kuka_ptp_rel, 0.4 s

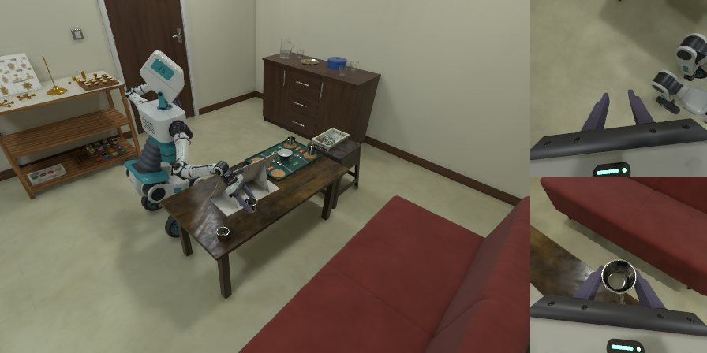R joints 115 129 -75 68 65 -75 -8, 39 -906 196, 30 -57 -77, -88 -47 0, 66. L joints 110 90 -84 129 108 -95 -2, 336 328 219, 18 -18 -97, -71 -71 0, 45. Torso joints 26. Base. Camera -726 -1791 1245, 56 58 -59, 73 -68 2

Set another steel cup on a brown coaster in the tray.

R: PTP_REL {A1 -3.25, A2 -2.08, A3 4.71, A4 14.81, A5 2.74, A6 -9.19, A7 9.15}
R: GRIP(55.7)
